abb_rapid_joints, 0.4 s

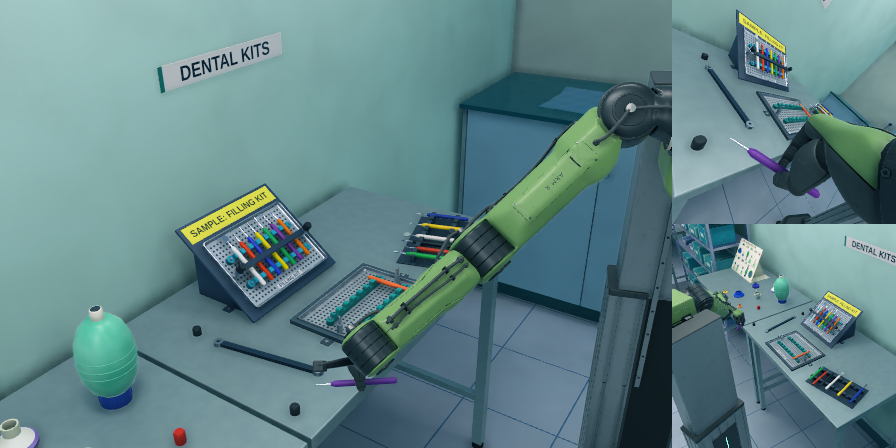R joints 30 39 44 -115 128, 343 -579 88, -16 -3 -99, -94 -32 16, 0, tips 15 36 124, 16 58 125, 7 45 63, -10 44 55. Torso joints 847. Base. Camera 1291 -294 917, -85 -29 -45, -30 95 -4
MoveAbsJ [29.7,39.4,44.4,-114.9,128.3], vmax, fine, tool0;
g_MoveTo 0.2;
Set_thumb [15.4,36.3,124.2];
Set_index [16.1,57.9,125.4];
Set_middle [6.8,45.1,62.6];
Set_ring [-9.9,43.6,55.4];
Set_torso [847.1];
Set_base [0.0,0.0,0.0];

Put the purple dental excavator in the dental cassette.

MoveAbsJ [29.9,39.4,44.0,-114.6,128.3], vmax, fine, tool0;
g_MoveTo 0.0;
Set_thumb [17.1,48.0,120.3];
Set_index [17.8,46.8,121.4];
Set_ring [-9.9,43.7,55.4];
Set_base [-0.2,0.0,-12.1];
